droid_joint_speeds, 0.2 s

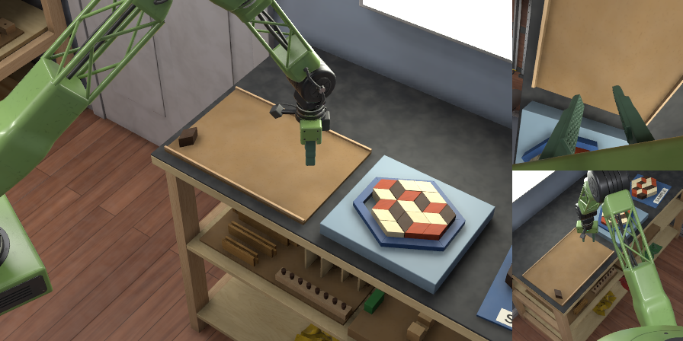R joints 6 47 104 0 29 25, 856 -87 88, 0 0 -100, 52 85 0, 45. Torso joints 708. Base. Camera 39 -1288 1485, 34 62 -70, 85 -52 -4

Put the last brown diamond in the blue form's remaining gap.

[-0.24, -0.12, 0.37, -0.01, -0.27, 0.11, 0.57, 0.000, 0.000, 0.000, 0.00]
